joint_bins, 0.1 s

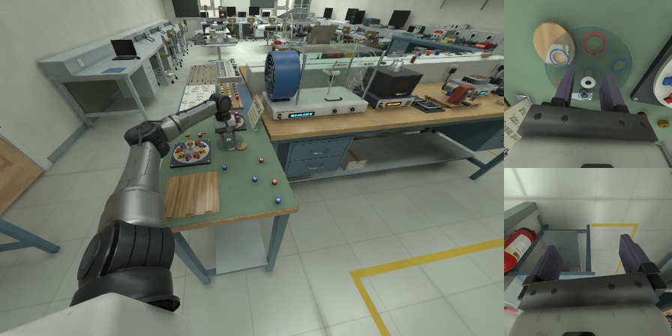R joints 10 112 3 107 115 -96 17, 363 -514 236, 0 0 -100, 0 100 0, 94. L joints -49 83 55 69 90 -91 51, 329 769 35, 9 -8 -99, -97 22 -10, 44. Torso joints 223. Base. Head 69 45. Camera 189 76 512, 25 67 -70, 93 -36 0

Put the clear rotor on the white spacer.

128 128 128 128 128 128 128 255 128 128 127 129 128 129 128 118 128 128 128 128 128 128
